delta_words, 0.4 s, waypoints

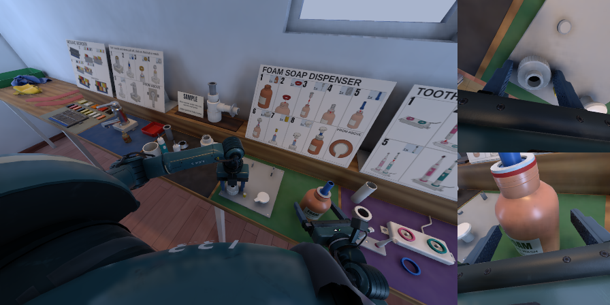R 291 491 248, -3 27 96, 100 -1 4, 110. L 15 525 343, 1 100 0, 100 -1 -6, 64. Base. Camera 547, 0 69 72, 100 0 0

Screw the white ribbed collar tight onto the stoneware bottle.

R down 1 away 5 L right 0 tipaway 0
